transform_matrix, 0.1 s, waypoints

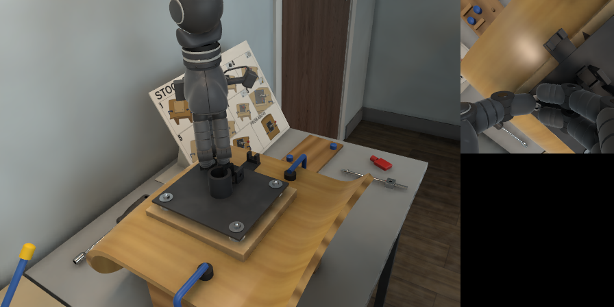R 481 -694 235, 0 0 -100, 15 99 0, 1, tips 0 -13 159, 15 8 159, -15 12 161. Base. Camera 601 -107 625, -21 -81 -54, -95 29 -7
matrix: -0.988 0.153 -0.002 0.481 0.153 0.988 0.000 -0.694 0.002 0.000 -1.000 0.235; gripper: 0.001; thumb: 0.000 -0.013 0.159; index: 0.015 0.008 0.159; middle: -0.015 0.012 0.161
base: 0.000 0.000 0.000

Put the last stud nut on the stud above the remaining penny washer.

matrix: -0.746 0.666 -0.010 0.483 0.666 0.746 0.002 -0.690 0.009 -0.005 -1.000 0.234; thumb: 0.000 -0.011 0.157; middle: -0.015 0.006 0.158
